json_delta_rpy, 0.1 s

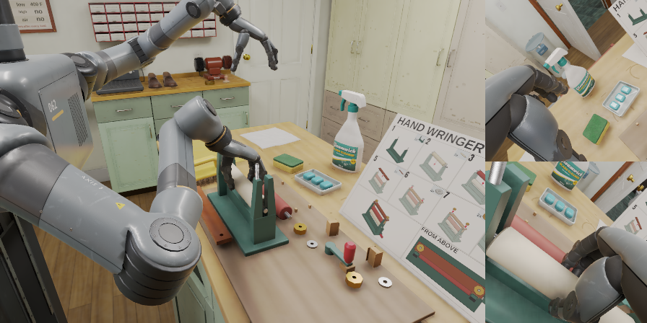R 486 30 113, 0 -1 -100, 97 24 0, 35, tips 17 21 124, 26 72 124, 6 72 124, -15 72 121. L 570 252 367, 0 0 -100, -100 0 0, 96, tips 17 13 122, 29 -106 123, 6 -107 125, -18 -107 121. Base. Camera 365 -676 503, 16 89 -42, 98 -18 -2

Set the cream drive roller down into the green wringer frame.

{"right": {"position": {"x": 0.0, "y": -0.1, "z": -2.3}, "grip": 0.21}}
